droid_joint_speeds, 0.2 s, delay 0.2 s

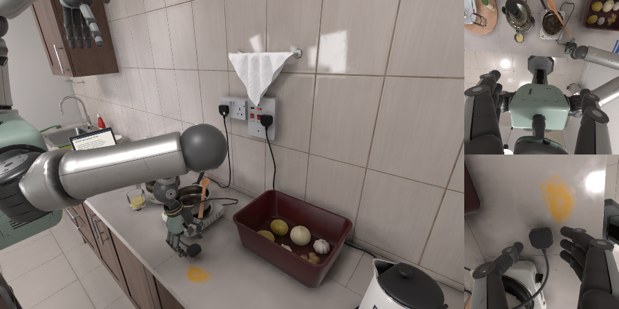R joints 104 44 -127 132 -67 -21 -1, 410 -243 76, 18 -10 -98, -98 10 -19, 62, tips 0 -40 145, 23 39 146, 0 39 146, -23 39 146. L joints 169 8 -126 69 34 115 -5, 337 6 733, 0 0 -100, 0 -100 0, 126, tips 0 76 145, 23 -74 147, 0 -74 147, -23 -74 147. Torso joints 852. Camera 52 -816 698, 66 63 -41, 68 -73 -5

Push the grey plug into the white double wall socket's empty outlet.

[-0.17, -0.16, 0.09, -0.22, -0.10, 0.08, -0.20, 0.51, 0.000, 0.000, 0.000, 0.000, 0.000, 0.000, 0.000, 0.000, 0.000, 0.000, 0.000, 0.000, 0.00, 0.00, 0.01, -0.01, -0.01, 0.01, 0.00, 0.00, 0.000, 0.000, 0.000, 0.000, 0.000, 0.000, 0.000, 0.000, 0.000, 0.000, 0.000, 0.000, -0.004]
